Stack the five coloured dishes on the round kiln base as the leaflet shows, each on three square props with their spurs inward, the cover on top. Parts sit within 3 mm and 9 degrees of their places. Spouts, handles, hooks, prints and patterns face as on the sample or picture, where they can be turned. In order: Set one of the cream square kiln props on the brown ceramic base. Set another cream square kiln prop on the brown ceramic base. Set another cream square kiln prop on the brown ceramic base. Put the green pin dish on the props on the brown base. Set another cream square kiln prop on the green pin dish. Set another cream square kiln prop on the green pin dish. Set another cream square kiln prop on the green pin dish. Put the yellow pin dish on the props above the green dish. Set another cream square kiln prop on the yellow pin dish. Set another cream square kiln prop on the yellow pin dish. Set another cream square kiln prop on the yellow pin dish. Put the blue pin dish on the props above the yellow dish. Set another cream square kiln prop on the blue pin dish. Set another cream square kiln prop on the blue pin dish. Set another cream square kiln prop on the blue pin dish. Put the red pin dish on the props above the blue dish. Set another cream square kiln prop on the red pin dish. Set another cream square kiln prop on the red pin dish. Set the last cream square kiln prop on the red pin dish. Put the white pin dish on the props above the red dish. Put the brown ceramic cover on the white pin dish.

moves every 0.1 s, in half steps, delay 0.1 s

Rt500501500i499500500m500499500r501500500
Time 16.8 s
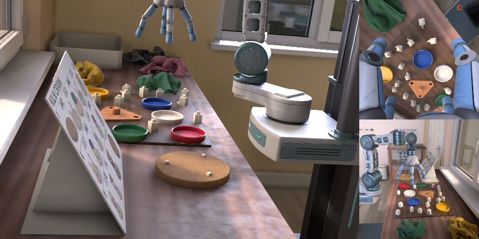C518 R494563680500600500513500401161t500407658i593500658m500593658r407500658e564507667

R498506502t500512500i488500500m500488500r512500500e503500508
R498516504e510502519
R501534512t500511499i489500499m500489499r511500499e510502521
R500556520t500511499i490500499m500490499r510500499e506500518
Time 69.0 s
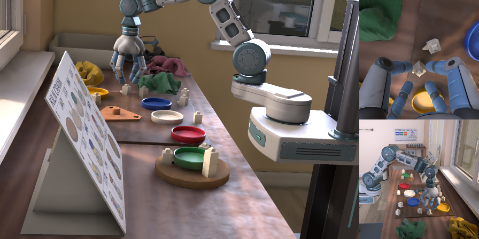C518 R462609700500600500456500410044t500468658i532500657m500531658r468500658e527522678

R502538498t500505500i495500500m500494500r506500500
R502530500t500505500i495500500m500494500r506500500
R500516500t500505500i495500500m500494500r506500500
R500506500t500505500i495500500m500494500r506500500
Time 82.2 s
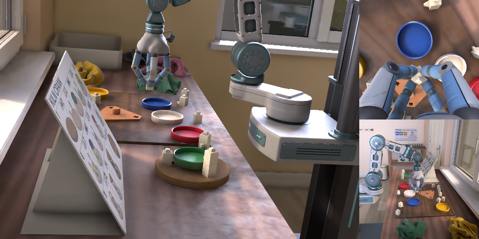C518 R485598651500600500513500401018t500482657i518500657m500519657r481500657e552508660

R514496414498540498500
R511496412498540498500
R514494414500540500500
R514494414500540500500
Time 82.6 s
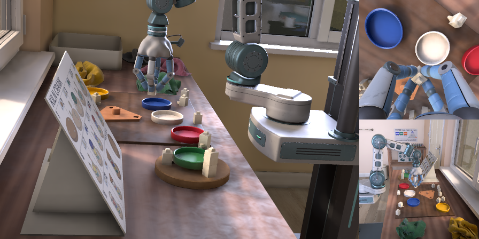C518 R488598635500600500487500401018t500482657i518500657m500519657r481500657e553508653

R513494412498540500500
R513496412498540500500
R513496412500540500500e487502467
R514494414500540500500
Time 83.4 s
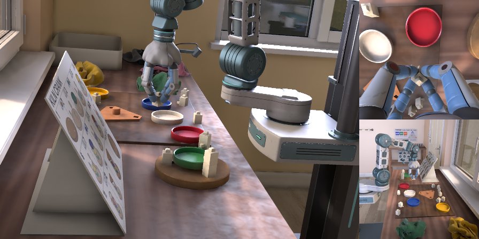C518 R494595596500600500433500426018t500482657i518500657m500519657r481500657e549508637

R511494412498540500500
R514494414498540502500
R514494414500540500500
R513496412500540500500
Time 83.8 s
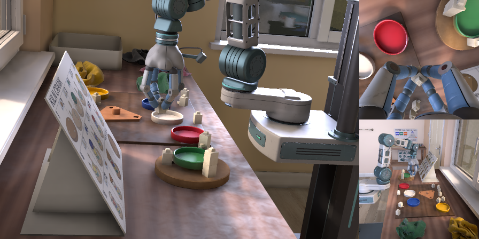C518 R497594578500600500414500449018t500482657i518500657m500519657r481500657e546509626

R513496412498540500500
R513494412498540500500
R515494406500536500500
R514498400500532502500
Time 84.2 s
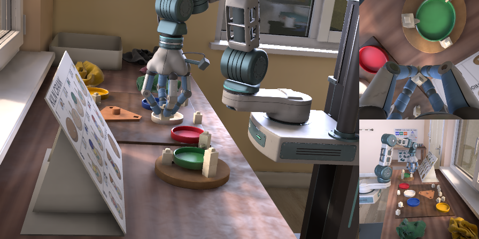C518 R499593561500600500404500472018t500482657i518500657m500519657r481500657e544510613

R515504410500522502500
R511508429498512500500
R508512455
R504514476
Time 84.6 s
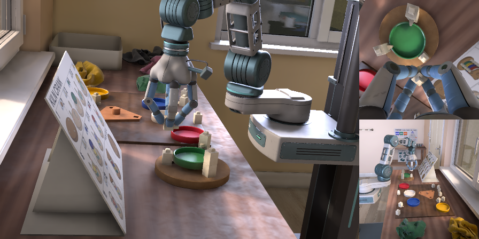C518 R502593542500600501400500492018t500482657i518500657m500519657r481500657e542514599

hold
R500502498
hold
hold
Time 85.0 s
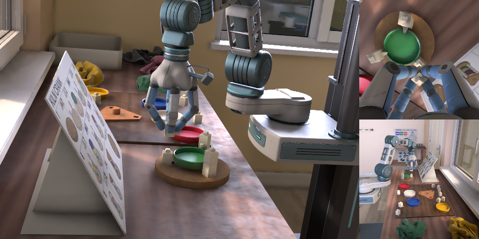C518 R503596537500600500400500493018t500482657i518500657m500519657r481500657e542515596

R500506500
R500512500
R502522500
R502530500
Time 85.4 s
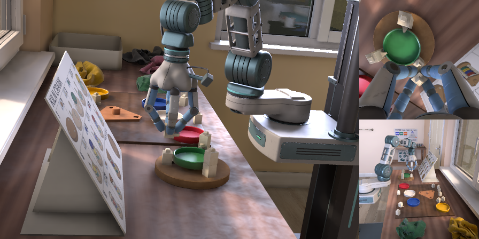C518 R503597537500600500400500493018t500482657i518500657m500519657r481500657e541515596

R500532500
R500528500
R500522500
R500516500
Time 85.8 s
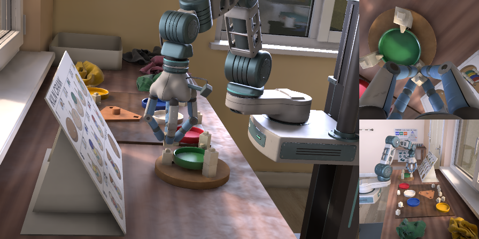C518 R503603537500600500400500493018t500482657i518500657m500519657r481500657e540516595

R500512500
R500510500
R500506500
hold
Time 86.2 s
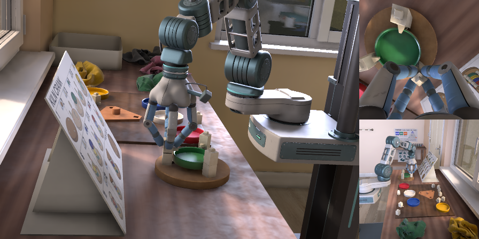C518 R503606537500600500400500493018t500482657i518500657m500519657r481500657e540516594

hold
Rt500505498i492500497m500492497r507500497
R500496500t500501500i499500500m500499500r499500500
R500488500t500498500i502500500m500502500r498500500
R500478502t500496500i504500500m500504500r496500500
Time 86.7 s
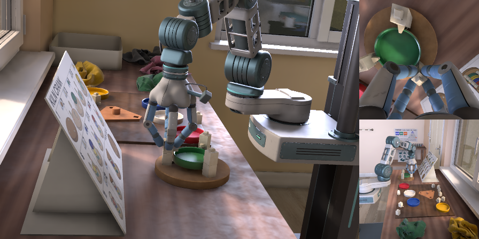C518 R503606537500600500400500493020t500481657i519500658m500521658r480500657e540516594

R499462506t500489499i511500499m500510499r490500499
R492448517500502500500t500484500i515500500m500515500r486500500
R478452546t500488500i512500500m500511500r489500500
R463466576500504500500
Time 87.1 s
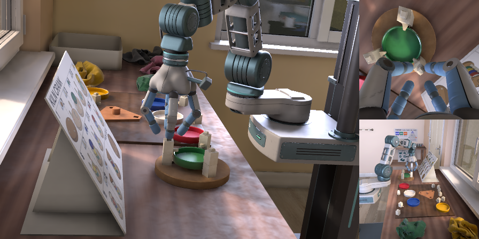C518 R502597540500600500400500494045t500468657i531500657m500532658r469500657e541515597

R455484597500506500500i502500500
R454498601502508500500e488492565
R454506601502510500500
R452508601500512500500
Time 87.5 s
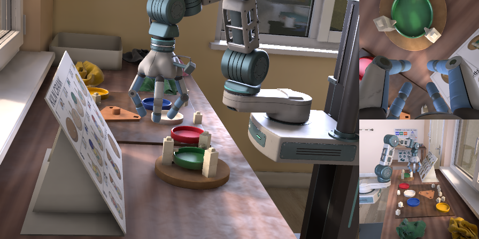C518 R493595559500600500400500498051t500465657i535500658m500535658r465500657e540512609

R454508601500512500500
R454508601500512500500
R452506601500512500500
R454506601502512500500
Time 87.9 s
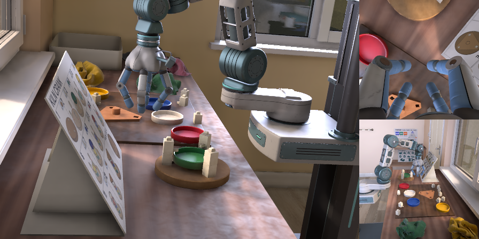C518 R483597581500600499400500507051t500465657i535500658m500535658r465500657e539511621

R454508601502512500500
R454508601500512500500
R452508601500514500500
R452508601500514500500
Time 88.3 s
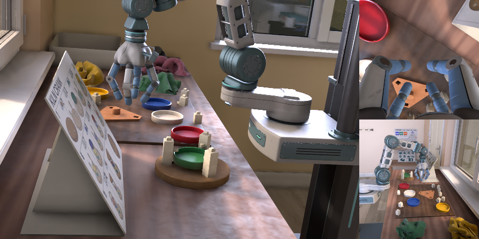C518 R473598602500600499401500516051t500465657i535500658m500535658r465500657e536511630

R453508599502512500500
R454508601502512502500
R454508601500512502500
R452506601500512502500
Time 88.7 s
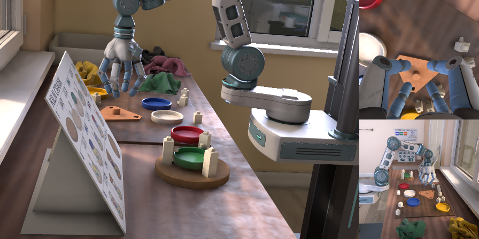C518 R463600623500600500403500525051t500465657i535500658m500535658r465500657e531513638

R454508601500512500500
R453508599500512500500
R453508599500512500500
R454508601502512502500
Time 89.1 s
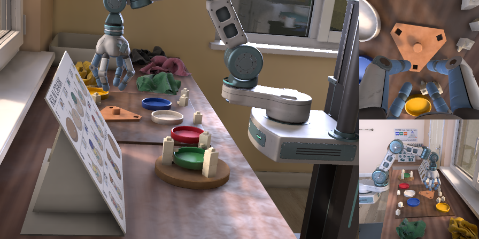C518 R454601642501600499405501532051t500465657i535500658m500535658r465500657e523517646

R454508601502512502500
R453508599500512502500
R453508599500510500500
R455510597500508500500
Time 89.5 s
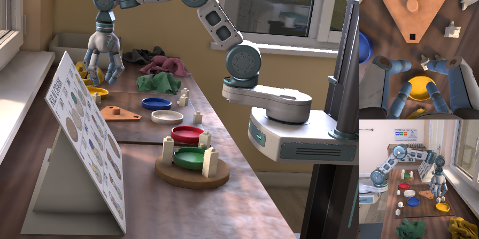C518 R443603665500600499409501541051t500465657i535500658m500535658r465500657e515524655

R460516582502506502500
R468518565
R480518540
R490518521
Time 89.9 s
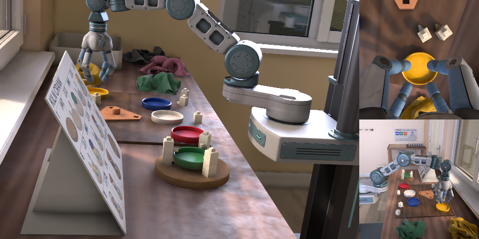C518 R436606681500600500410500544051t500465657i535500658m500535658r465500657e506535663

R495510509
R498502502500500500500
hold
hold
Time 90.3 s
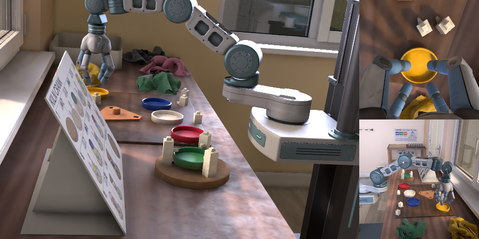C518 R435608684500600500410500544051t500465657i535500658m500535658r465500657e504538665

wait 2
Ri501500500r499500500
Rt500492503i512500503m500508503r486500504
Rt500473506i542500504m500527505r463500505
Rt500457503i571500491m500541503r432500493
Rt500456498i574500479m500549497r427500480
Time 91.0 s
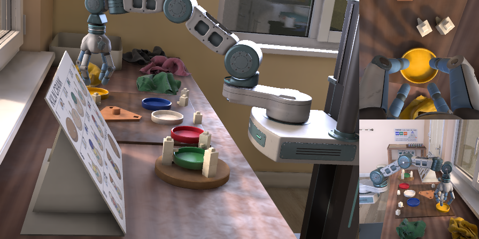C518 R435608683500600500410500544070t500455661i548500661m500544661r452500661e504538665

Rt500470495m500536495r447500477
Rt500483496i522500487
Ri510500492r489500491
hold
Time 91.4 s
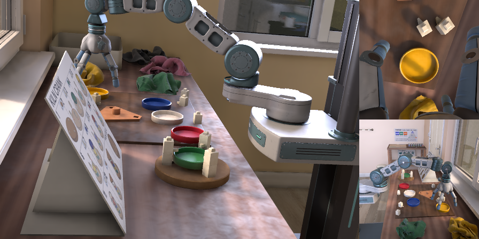C518 R435608683500600500410500544161t500410658i619500643m500591658r381500643e504538665

R500502500t500505500m500495500r497500497
R500514500t500512500i502500498m500489500
R500528500m500489500r499500499
R500542500t500510499m500490499
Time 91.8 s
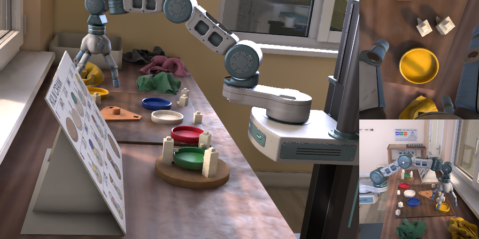C518 R435608683500600500410500544161t500410658i623500639m500590658r376500639e504538665

R500548500t500511499m500490499
R502544500t500511500m500489500
R500530500t500512500m500488500
R500514500t500513500m500488500
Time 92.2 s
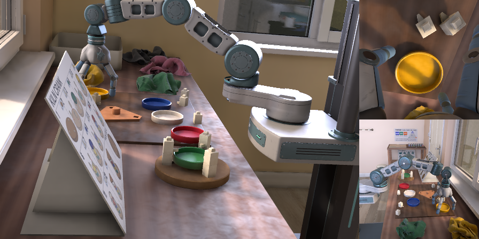C518 R435617683500600500410500544132t500425657i624500638m500576658r376500638e503540665

Rt500512500m500489500
Rt500512500m500489500
R500500500t500510500m500488500
Rt500501500m500499500
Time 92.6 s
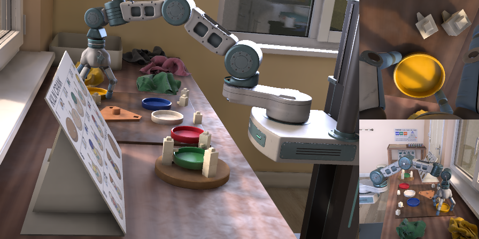C518 R435620683500600500410500544101t500442658i624500638m500561658r376500638e503540665

R500498500t500502500i499500501m500495500r502500502
R500492500t500505499i496500504m500490499r506500505
R500480500t500508499i493500506m500487499r507500506
R500460498i493500506r507500506
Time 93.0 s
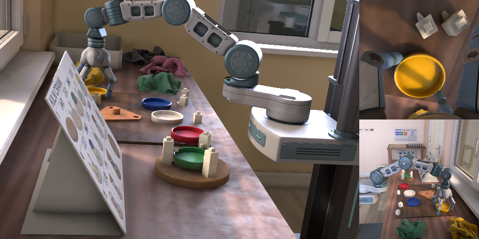C518 R435619683500600500410500544097t500444657i622500640m500559658r379500641e503540665

R503442494t500510499i493500506m500486499r507500505
R517434470i493500505r507500505
R533438445i493500505m500485498r507500505e540440476
R544452419t500509499i494500504r507500505e551434467
